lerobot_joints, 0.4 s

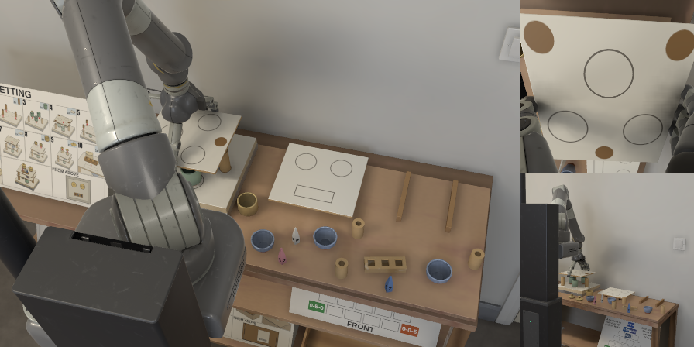R joints -37 54 -20 102 24 35 -11, 563 189 153, 0 0 -100, 100 -5 0, 152, tips 0 -112 163, 30 110 166, 0 110 165, -30 110 165. Torso joints 931. Camera -404 -336 1302, 60 21 -77, 25 -97 -7
{"j1.pos": -36.6, "j2.pos": 53.9, "j3.pos": -19.8, "j4.pos": 102.1, "j5.pos": 24.1, "j6.pos": 34.7, "j7.pos": -10.6, "grip.pos": 100, "thumb_x.pos": 0.0, "thumb_y.pos": -111.7, "thumb_z.pos": 162.7, "index_x.pos": 30.3, "index_y.pos": 109.7, "index_z.pos": 165.6, "middle_x.pos": 0.0, "middle_y.pos": 109.9, "middle_z.pos": 165.2, "ring_x.pos": -30.3, "ring_y.pos": 110.0, "ring_z.pos": 165.0, "t1.pos": 931.0}

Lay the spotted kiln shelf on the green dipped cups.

{"j1.pos": -35.4, "j2.pos": 55.4, "j3.pos": -18.5, "j4.pos": 101.6, "j5.pos": 25.4, "j6.pos": 32.8, "j7.pos": -11.0, "grip.pos": 100, "thumb_x.pos": 0.0, "thumb_y.pos": -92.6, "thumb_z.pos": 173.1, "index_x.pos": 30.3, "index_y.pos": 96.7, "index_z.pos": 172.7, "middle_x.pos": 0.0, "middle_y.pos": 101.9, "middle_z.pos": 170.1, "ring_x.pos": -30.3, "ring_y.pos": 100.4, "ring_z.pos": 170.2, "t1.pos": 931.3}
